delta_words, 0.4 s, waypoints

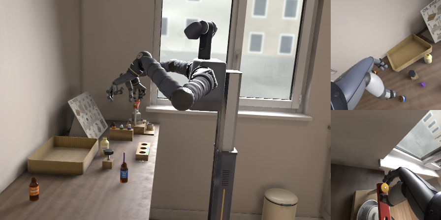R -175 466 2374, 0 100 0, 53 0 85, 35, tips 16 22 124, 23 72 125, 6 72 125, -10 40 64, -22 40 58. L -194 308 1544, 1 100 0, 100 -1 2, 73, tips 15 -3 125, 24 -91 126, 7 -91 125, -10 -40 66, -22 -39 59. Base. Camera 682, 1 22 98, 100 -6 0

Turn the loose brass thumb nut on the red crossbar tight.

R right 1 away 2 ccw 54 close 1t500500500i500501500m500500500r500500502l500500502 L right 1 up 1 tipaway 0 open 1t500501500i500500500m500500500r500500500l500500500 B500500500
